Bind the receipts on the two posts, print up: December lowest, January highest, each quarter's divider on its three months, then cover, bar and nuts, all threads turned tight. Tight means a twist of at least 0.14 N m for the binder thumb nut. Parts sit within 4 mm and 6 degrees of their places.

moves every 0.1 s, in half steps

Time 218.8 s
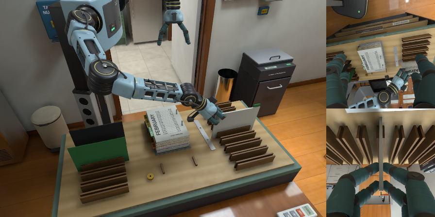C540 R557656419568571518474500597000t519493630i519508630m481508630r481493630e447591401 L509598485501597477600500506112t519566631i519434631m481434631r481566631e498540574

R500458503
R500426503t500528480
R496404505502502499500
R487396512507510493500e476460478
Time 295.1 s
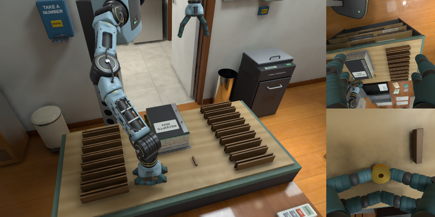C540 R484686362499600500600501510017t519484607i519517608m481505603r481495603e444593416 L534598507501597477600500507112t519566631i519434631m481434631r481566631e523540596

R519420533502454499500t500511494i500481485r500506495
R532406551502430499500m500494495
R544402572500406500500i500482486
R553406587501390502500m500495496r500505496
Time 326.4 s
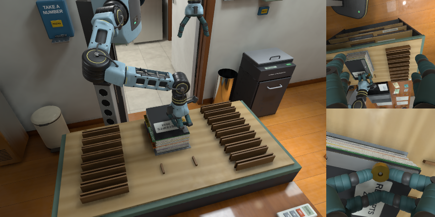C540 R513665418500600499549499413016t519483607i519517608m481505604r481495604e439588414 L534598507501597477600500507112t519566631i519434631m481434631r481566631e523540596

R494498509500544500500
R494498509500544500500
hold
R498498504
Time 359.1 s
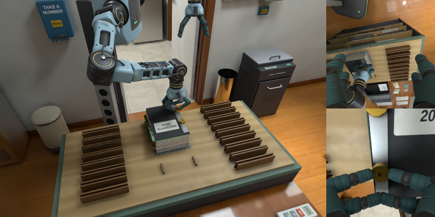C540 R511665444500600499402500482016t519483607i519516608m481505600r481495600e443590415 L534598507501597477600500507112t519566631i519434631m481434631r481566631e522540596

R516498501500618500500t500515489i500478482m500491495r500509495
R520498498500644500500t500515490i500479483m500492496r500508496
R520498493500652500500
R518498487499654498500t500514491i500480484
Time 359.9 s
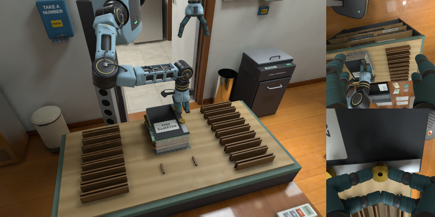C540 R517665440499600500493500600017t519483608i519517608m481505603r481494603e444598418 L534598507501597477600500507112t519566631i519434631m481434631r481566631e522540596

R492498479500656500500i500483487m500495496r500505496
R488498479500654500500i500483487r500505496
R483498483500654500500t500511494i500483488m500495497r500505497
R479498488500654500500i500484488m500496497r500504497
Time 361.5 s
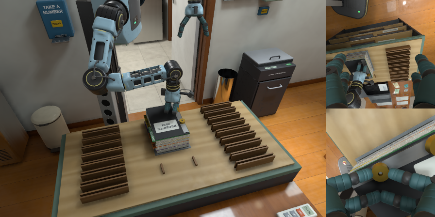C540 R508665441501600500467501406018t519483609i519517609m481506604r481494604e432613428 L534598507501597477600500507112t519566631i519434631m481434631r481566631e522540596

R508498521498626501500t500498500i500502500m500502500r500498500
R505498514500578500500t500496500i500504500m500504500r500496500
R500500503500508500500t500493500i500507500m500513502r500487502
R493500493500440500500t500493500i500507500m500514503r500487503
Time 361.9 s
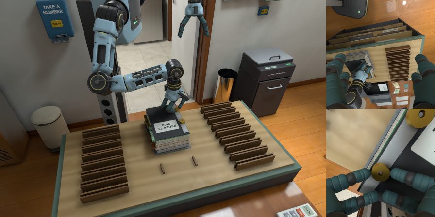C540 R509665443500600500434500425029t519477609i519523609m481513605r481487605e433620434 L534598507501597477600500507112t519566631i519434631m481434631r481566631e522540596

R489500488500390500500t500498500i500504500m500512504r500488504
R490498483500366500500i500500499m500507503
R493498480500358500500i500498500m500504502r500496502e499434447
R498498480500358500500
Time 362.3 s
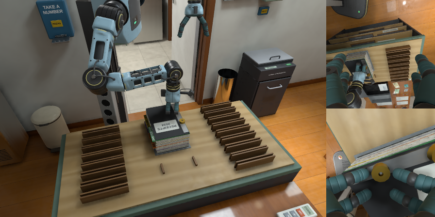C540 R507665440500600500491500400031t519476609i519524609m481522608r481478608e432612427 L534598507501597477600500507112t519566631i519434631m481434631r481566631e522540596

R503498480500356500500i500499500
R507498483500358500500
R513498483502356499500
R514498485502358499500
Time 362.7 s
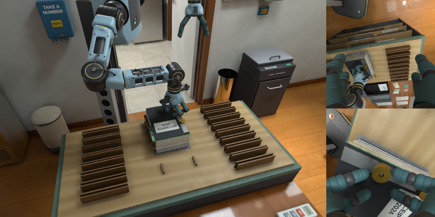C540 R509665436500600500574500433030t519477609i519523609m481523609r481477609e434603421 L534598507501597477600500507112t519566631i519434631m481434631r481566631e523540596

R517498490502358499500
R518498494500358500500
R520498500499356498500
R521498502499356498500
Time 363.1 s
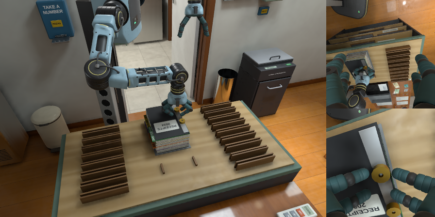C540 R512665435500600501600500509030t519477609i519523609m481523609r481477609e438599418 L534598507501597477600500507112t519566631i519434631m481434631r481566631e522540596

R520498508500356500500
R518498512500358500500
R514498517500358500500
R512498521500358500500
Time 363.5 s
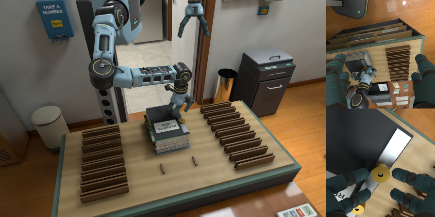C540 R516665437499600500562500579030t519477609i519523609m481523609r481477609e442599418 L534598507501597477600500507112t519566631i519434631m481434631r481566631e522540596

R509498523500356500500
R505498524500356500500
R500498524500356500500
R495498524500358500500
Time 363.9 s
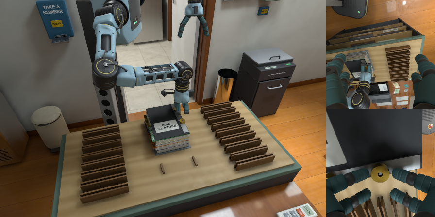C540 R517665440499600500484500599030t519477609i519523609m481523609r481477609e445598418 L534598507501597477600500507112t519566631i519434631m481434631r481566631e522540596

R492498520500380500500t500505500i500495500m500495500r500505500
R492498513500422500500
R495498506500462500500t500505500i500495500
Rt500500499i500495500m500495500r500505500
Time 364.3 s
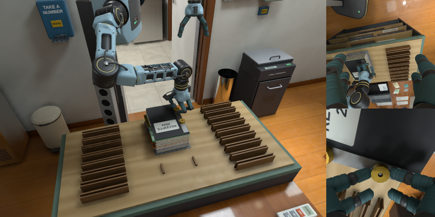C540 R516665442499600500443500582022t519481610i519520609m481518609r481482609e445597417 L534598507501597477600500507112t519566631i519434631m481434631r481566631e522540596

R498498504t500499500i500500499m500495501r500505501
Ri500500499
Rm500495500r500505500
Rm500495500r500505500
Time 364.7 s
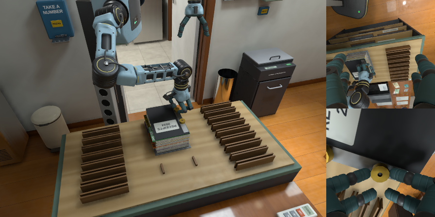C540 R516665442499600500443500582024t519479610i519520609m481513609r481487609e445597417 L534598507501597477600500507112t519566631i519434631m481434631r481566631e522540596

Rt500507496i500490495m500491494r500508494
Rt500513490i500481486m500485486r500515486
R498500501t500517486i500476479m500481480r500519480
Ri500478480m500486486r500514486
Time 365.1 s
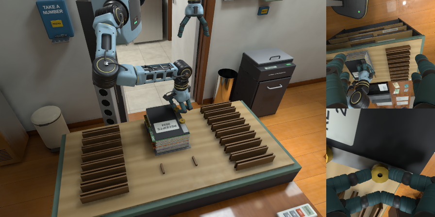C540 R516665442499600500443500582017t519482607i519516608m481505603r481495602e445597417 L534598507501597477600500507112t519566631i519434631m481434631r481566631e522540596

Rt500516489i500478481m500487489r500513489
Rr500513490
hold
Rr500513489
hold
R500498503499506498500
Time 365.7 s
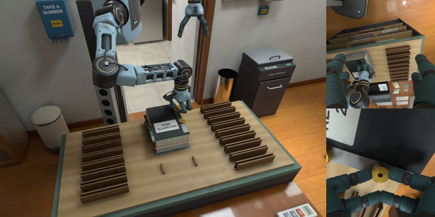C540 R516665442499600500443500582017t519483607i519517608m481505604r481495604e445597417 L534598507501597477600500507112t519566631i519434631m481434631r481566631e522540596

R502498496499544498500
R505498489500586500500
R504498485500618500500
R502498482500632500500
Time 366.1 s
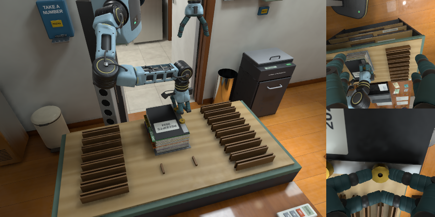C540 R517665441499600500477500597017t519483607i519517608m481505604r481495604e445598418 L534598507501597477600500507112t519566631i519434631m481434631r481566631e522540596

R496498481500636500500
R492498481500636500500
R488498484500636500500
R485498486500636500500
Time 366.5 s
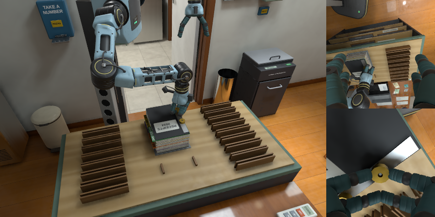C540 R516666437499600501552500586017t519483607i519517608m481505604r481495604e443598418 L534598507501597477600500507112t519566631i519434631m481434631r481566631e522540596

R482498488498638501500e481508504
R479496491498638501500t500515490i500478480e478508504
R476496495498638501500e476510505
R476498500500634500500
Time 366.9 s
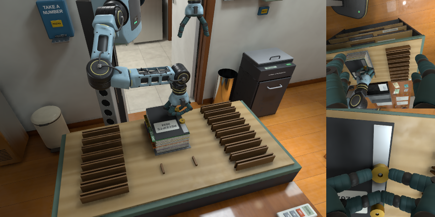C540 R514665435500600501594500533017t519483607i519517608m481505604r481495604e439599418 L534598507501597477600500507112t519566631i519434631m481434631r481566631e522540596

R478498504500622500500
R480498507500606500500
R483498507500594500500
R485498511500590500500
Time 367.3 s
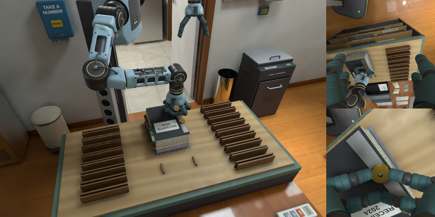C540 R510666435500600501592500460017t519483608i519517608m481505604r481495604e436600419 L534598507501597477600500507112t519566631i519434631m481434631r481566631e522540596

R487498512500588500500
R488498514500588500500
R488496514498588501500
R489496515498588501500
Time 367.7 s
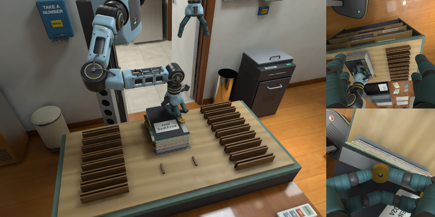C540 R509666436500600501565501424017t519483608i519517608m481505604r481495604e434603421 L534598507501597477600500507112t519566631i519434631m481434631r481566631e522540596

R492498516500588500500
R494498516500584500500
R497498500500486500500i500477478
hold
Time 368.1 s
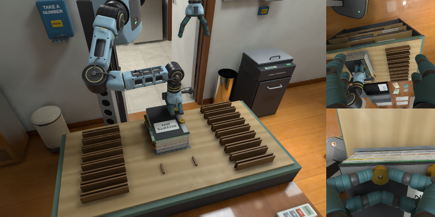C540 R509665439500600501525501403016t519484608i519517608m481505604r481495604e433607423 L535598507501597477600500507112t519566631i519434631m481434631r481566631e522540596

hold
hold
hold
R491498504499522498500
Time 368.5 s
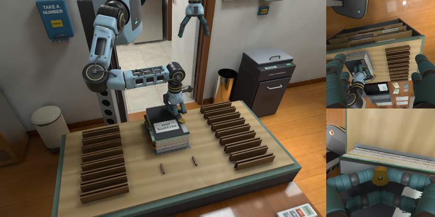C540 R509665438500600501544501410015t519484608i519515607m481505604r481495604e433605422 L535598507501597477600500507112t519566631i519434631m481434631r481566631e522540596

R490498507499542498500
R490498507499542498500
R492498506
hold
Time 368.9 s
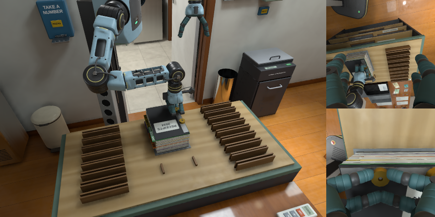C540 R509665439500600500525500403014t519484607i519515607m481505604r481495604e433608424 L534598507501597477600500507112t519566631i519434631m481434631r481566631e522540596

hold
hold
R494498502
hold
hold
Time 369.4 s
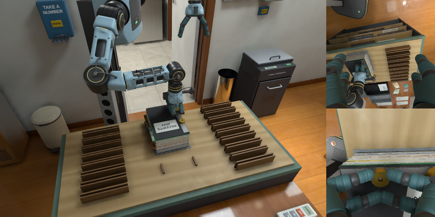C540 R509665439500600500524500403013t519485607i519515607m481505604r481495604e434608424 L534598507501597477600500507112t519566631i519434631m481434631r481566631e522540596

hold
Rt500511493i500482484m500488490r500512490
Rt500505497i500491494m500495496r500505496
Rt500499500i500501500m500501500r500499500
Rt500497500i500503500m500504500r500496500
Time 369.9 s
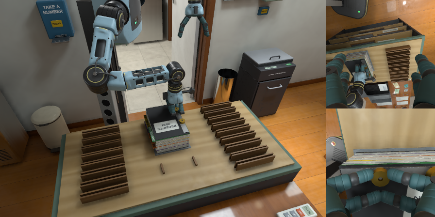C540 R509665439500600500524500403016t519484608i519516608m481506604r481494604e434608424 L534598507501597477600500507112t519566631i519434631m481434631r481566631e522540596

Rt500496500i500504500m500506500r500494500
Rt500491502i500508501m500516502r500484502
Rt500490503i500509502m500516504r500484504
R500498503t500495502i500508502r500487504
